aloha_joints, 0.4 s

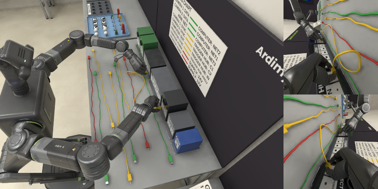R joints 114 32 -117 86 105 -19 -57, 659 -75 930, 70 0 -71, 0 100 0, 3, tips 16 34 124, 17 59 125, 6 45 63, -11 43 56, -22 42 51. L joints 97 52 -91 81 117 -38 -93, 660 227 934, 71 -3 -70, 5 100 0, 3, tips 18 -34 124, 17 -59 125, 7 -45 62, -10 -43 56, -22 -42 51. Torso joints 213. Base. Camera 430 -623 1777, 15 61 -78, 97 -23 0
[1.701, 0.903, -1.596, 1.418, 2.050, -0.668, -1.620, 0.03, 0.018, -0.034, 0.124, 0.017, -0.059, 0.125, 0.007, -0.045, 0.062, -0.010, -0.043, 0.056, -0.022, -0.042, 0.051, 1.981, 0.563, -2.040, 1.493, 1.824, -0.325, -0.994, 0.03, 0.016, 0.034, 0.124, 0.017, 0.059, 0.125, 0.006, 0.045, 0.063, -0.011, 0.043, 0.056, -0.022, 0.042, 0.051, 0.213, 0.000, 0.000, 0.000]

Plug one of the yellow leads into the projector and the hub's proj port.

[1.703, 0.906, -1.613, 1.401, 2.086, -0.660, -1.663, 0.00, 0.016, -0.050, 0.119, 0.019, -0.043, 0.119, 0.006, -0.045, 0.063, -0.010, -0.043, 0.056, -0.021, -0.041, 0.051, 1.979, 0.562, -2.037, 1.487, 1.827, -0.327, -0.999, 0.00, 0.018, 0.051, 0.118, 0.018, 0.044, 0.119, 0.006, 0.045, 0.063, -0.010, 0.042, 0.056, -0.021, 0.041, 0.052, 0.212, 0.000, 0.000, 0.000]
